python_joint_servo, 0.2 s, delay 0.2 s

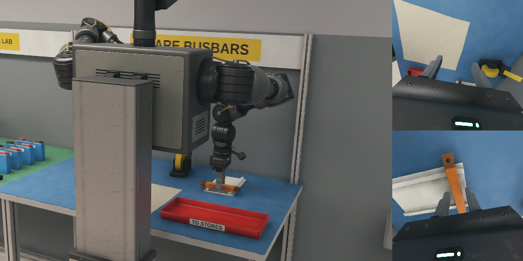R joints 83 11 -116 89 -63 -6 76, 492 -104 913, -1 0 -100, -100 -4 1, 36. L joints 109 28 -117 127 -67 4 96, 420 201 1092, 0 0 -100, 100 0 0, 70. Torso joints 881. Base. Camera -1039 -588 1514, 91 35 -23, 37 -93 4
right.servo_j([1.451, 0.191, -2.026, 1.561, -1.092, -0.108, 1.332])
right.gripper.move(0.036)
left.servo_j([1.911, 0.495, -2.033, 2.225, -1.163, 0.068, 1.674])
left.gripper.move(0.070)
torso.move(0.881)
base.move(0.000, 0.000, 0.000)

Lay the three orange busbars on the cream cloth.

right.servo_j([1.438, 0.188, -2.030, 1.550, -1.084, -0.115, 1.324])
